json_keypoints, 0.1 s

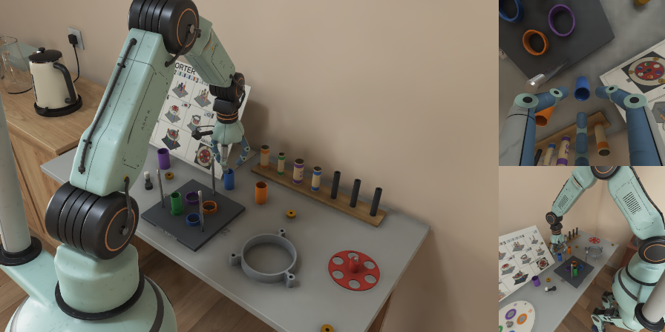R 479 113 94, -1 0 -100, 89 46 -1, 47, tips 0 -31 147, 27 16 146, -27 15 147. Base. Camera -310 -558 847, 64 48 -59, 61 -79 1
{"arm": {"points": [479.5, 112.9, 214.2, 449.0, 97.5, 94.4, 508.5, 128.6, 94.1], "thumb": [0.0, -31.5, 146.7], "index": [27.4, 16.1, 146.4], "middle": [-27.3, 15.5, 146.6]}, "base": [0.0, 0.0, 0.000]}

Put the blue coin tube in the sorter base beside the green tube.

{"arm": {"points": [478.6, 112.9, 213.2, 448.5, 97.6, 93.3, 508.1, 128.7, 93.2], "index": [28.2, 16.8, 145.8], "middle": [-27.3, 15.4, 146.7]}}
